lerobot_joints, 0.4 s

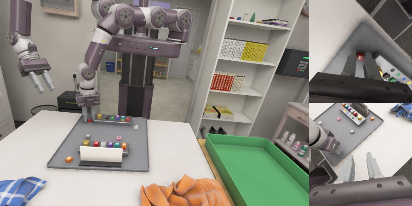R joints 55 43 42 85 60 45 14, 348 -361 172, 37 54 -76, 82 -57 0, 31. L joints -60 94 -10 71 0 25 89, 296 -212 23, -1 1 -100, -48 87 1, 23. Torso joints 904. Base. Camera 1004 2 433, -91 11 -39, 7 99 13
{"right_j1.pos": 54.9, "right_j2.pos": 43.2, "right_j3.pos": 41.6, "right_j4.pos": 84.7, "right_j5.pos": 59.7, "right_j6.pos": 45.2, "right_j7.pos": 13.6, "right_grip.pos": 33, "left_j1.pos": -59.6, "left_j2.pos": 93.9, "left_j3.pos": -10.1, "left_j4.pos": 71.3, "left_j5.pos": -0.3, "left_j6.pos": 25.5, "left_j7.pos": 88.8, "left_grip.pos": 24, "t1.pos": 903.8, "forward.pos": 0.0, "left.pos": 0.0, "turn_left.pos": 0.0}

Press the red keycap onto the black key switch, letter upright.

{"right_j1.pos": 54.9, "right_j2.pos": 43.2, "right_j3.pos": 41.6, "right_j4.pos": 84.7, "right_j5.pos": 59.7, "right_j6.pos": 45.2, "right_j7.pos": 13.6, "right_grip.pos": 33, "left_j1.pos": -59.6, "left_j2.pos": 95.3, "left_j3.pos": -10.1, "left_j4.pos": 69.8, "left_j5.pos": -0.3, "left_j6.pos": 25.6, "left_j7.pos": 88.8, "left_grip.pos": 24, "t1.pos": 903.8, "forward.pos": 0.1, "left.pos": -0.1, "turn_left.pos": 0.0}
